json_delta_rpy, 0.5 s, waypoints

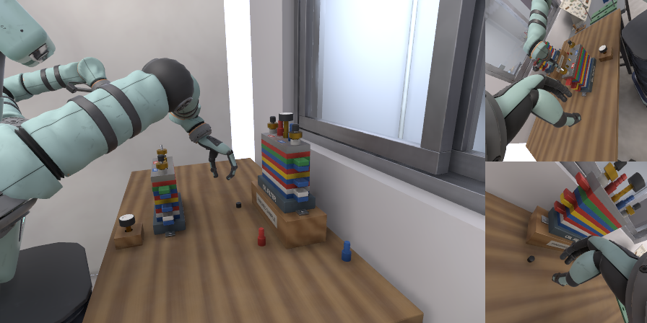R 577 23 916, -1 0 -100, 58 -81 0, 29, tips 12 19 105, 20 60 105, 5 60 105. L 371 340 1042, 0 0 -100, -50 87 0, 34, tips 13 -16 104, 20 -62 105, 5 -63 105. Base. Camera 222 -668 1180, 50 82 -28, 84 -53 -5

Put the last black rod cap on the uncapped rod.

{"right": {"position": {"x": 49.5, "y": 5.4, "z": -55.3}, "rotation": {"roll": -0.1, "pitch": -1.0, "yaw": 7.2}, "thumb": {"thumb_x": 0.2, "thumb_y": 0.2, "thumb_z": 0.0}, "index": {"index_x": 0.0, "index_y": 0.1, "index_z": 0.0}, "middle": {"middle_x": 0.0, "middle_y": 0.1, "middle_z": 0.0}}, "left": {"position": {"x": 0.1, "y": 0.0, "z": -0.1}, "thumb": {"thumb_x": 0.2, "thumb_y": -0.1, "thumb_z": 0.0}, "index": {"index_x": 0.0, "index_y": -0.1, "index_z": 0.0}, "middle": {"middle_x": 0.0, "middle_y": -0.1, "middle_z": 0.0}}}
